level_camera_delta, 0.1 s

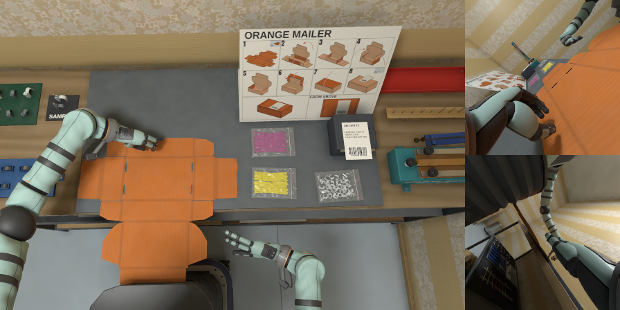R 34 1034 37, -54 74 41, -74 -64 18, 25, tips 47 87 63, 23 120 81, 3 129 86. L -258 958 302, 24 97 -5, -97 24 -1, 20, tips 13 -23 104, 18 -55 105, 4 -56 105. Base. Camera 1808, 0 96 28, 100 0 0

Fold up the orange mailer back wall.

R492522500498499505501t500500500i500500500m500500500 L500500500500500500501t500501500i500500500m500500499 B500500500
